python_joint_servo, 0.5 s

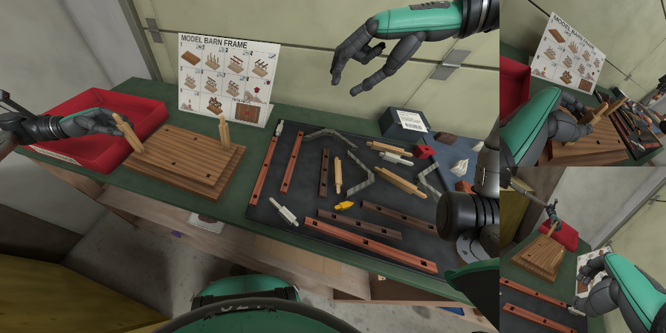R joints 46 41 8 116 92 -99 -16, 438 -220 297, 17 30 -94, 47 81 34, 26, tips 15 26 125, 23 68 125, 6 67 125, -10 40 66, -22 39 60. L joints 55 55 -41 55 145 -85 -14, 530 311 140, -39 -88 -25, -91 41 -4, 15, tips 16 -36 126, 21 -65 127, 4 -65 128, -10 -40 66, -21 -39 60. Torso joints 238. Base. Camera 136 -8 443, 62 -6 -78, -8 -100 1
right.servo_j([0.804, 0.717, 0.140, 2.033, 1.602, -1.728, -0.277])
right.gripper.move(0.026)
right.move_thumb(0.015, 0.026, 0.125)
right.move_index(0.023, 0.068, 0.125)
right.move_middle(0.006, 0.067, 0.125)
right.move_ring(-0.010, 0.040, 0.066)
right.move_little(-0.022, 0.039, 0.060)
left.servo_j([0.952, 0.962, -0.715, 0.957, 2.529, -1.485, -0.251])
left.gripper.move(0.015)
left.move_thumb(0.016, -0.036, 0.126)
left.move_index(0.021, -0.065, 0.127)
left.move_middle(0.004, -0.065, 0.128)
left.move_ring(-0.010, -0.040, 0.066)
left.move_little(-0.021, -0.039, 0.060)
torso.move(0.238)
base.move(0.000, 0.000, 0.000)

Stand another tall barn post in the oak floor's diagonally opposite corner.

right.servo_j([0.806, 0.717, 0.139, 2.033, 1.602, -1.729, -0.276])
right.move_thumb(0.015, 0.025, 0.125)
right.move_ring(-0.010, 0.040, 0.067)
right.move_little(-0.021, 0.039, 0.060)
left.servo_j([0.951, 0.966, -0.717, 0.964, 2.521, -1.482, -0.244])
left.gripper.move(0.002)
left.move_index(0.021, -0.066, 0.127)
left.move_middle(0.004, -0.066, 0.128)
